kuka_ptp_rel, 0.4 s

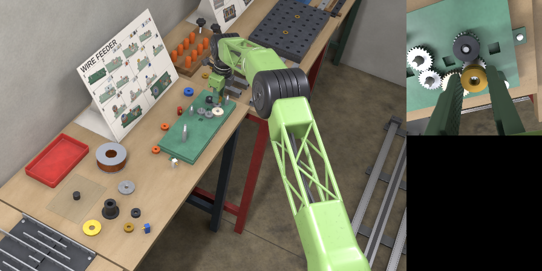R joints 17 68 50 0 62 -46, 1096 -323 58, 0 0 -100, 48 -88 0, 29. Torso joints 717. Base. Camera -18 574 1352, 55 -42 -72, -53 -85 9

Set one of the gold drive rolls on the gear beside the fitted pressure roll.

PTP_REL {A1 0.00, A2 0.35, A3 0.08, A4 0.00, A5 -0.43, A6 0.00}
GRIP(18.2)
